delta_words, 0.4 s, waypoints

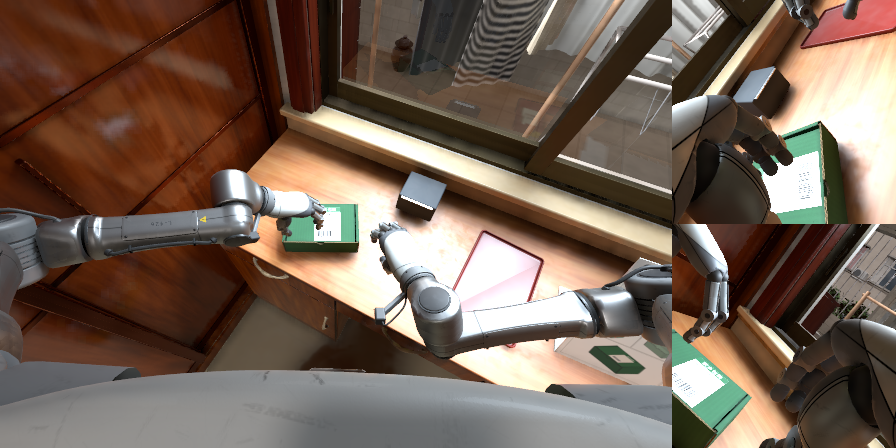R 104 623 316, -11 88 46, -21 -47 86, 32, tips 15 26 135, 25 75 136, 6 75 136, -11 76 131. L -86 663 397, 6 100 6, -93 7 -36, 60, tips 12 -13 134, 25 -89 135, 6 -90 135, -12 -90 131. Base. Head 2 58. Camera 815, 0 85 53, 100 0 0

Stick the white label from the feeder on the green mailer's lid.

R right 0 tipaway 0 close 1t500500500m500500500 L left 50 up 23 near 42 tipaway 7 ccw 20 tipright 10 open 3t499502500i500498500m500499500r500498500 B500500500
